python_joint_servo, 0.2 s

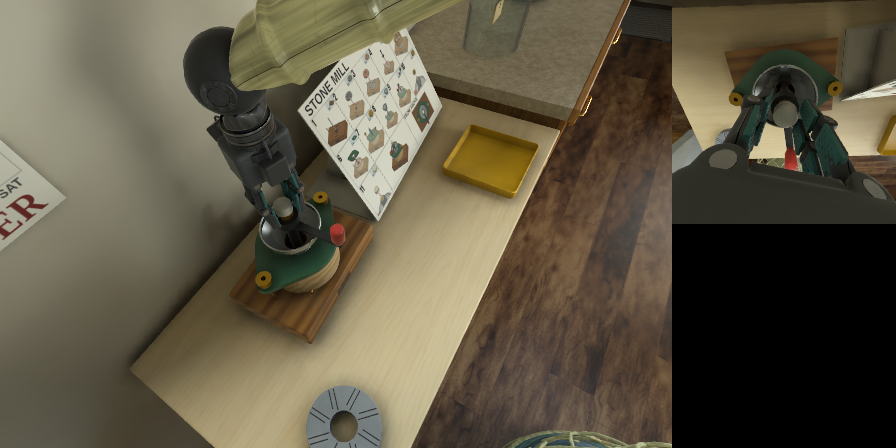R joints 136 6 33 77 -29 -68 50, 848 -23 230, 0 -1 -100, -28 -96 1, 37. Torso joints 576. Camera 526 183 675, 41 -41 -82, -80 -58 -12
arm.servo_j([2.366, 0.105, 0.578, 1.349, -0.509, -1.189, 0.865])
arm.gripper.move(0.037)
torso.move(0.576)

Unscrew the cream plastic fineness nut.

arm.servo_j([2.403, 0.039, 0.473, 1.347, -0.377, -1.158, 1.296])
